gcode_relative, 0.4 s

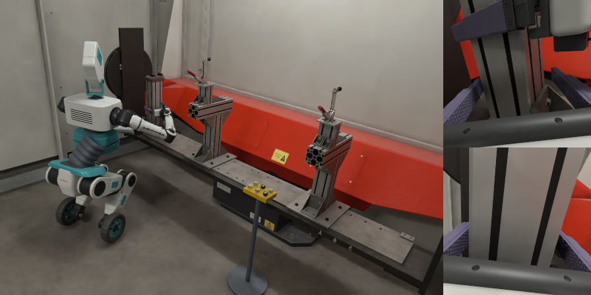R 638 -48 220, 51 86 0, 86 -51 0, 128. L 592 -86 127, 99 12 2, 12 -99 0, 128. Base. Camera -1538 -1502 1043, 85 33 -41, 39 -92 7

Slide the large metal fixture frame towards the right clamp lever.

T1 G91 G1 X-27.3 Y28.7 Z-1.0 A-0.3 B0.5 C6.9 S128.0
T2 G91 G1 X9.1 Y27.9 Z-2.0 A0.5 B0.4 C-4.7 S128.0
M100 (base) 0.8 -1.0 -0.2
